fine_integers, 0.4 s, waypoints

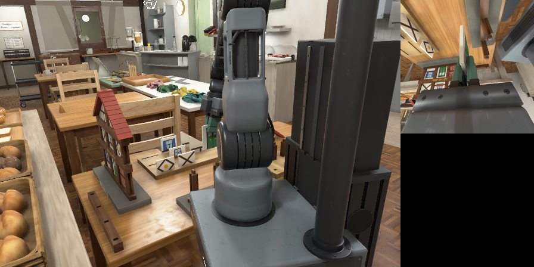R 72 -287 226, 24 9 -97, -37 93 -1, 5. Base. Camera 258 578 521, -16 -93 -33, -98 18 -4
7238,-28745,22612,-5488,28324,583,530,0,0,0

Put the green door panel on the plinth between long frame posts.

3092,-23894,21474,-5507,28364,714,30,-7,0,7
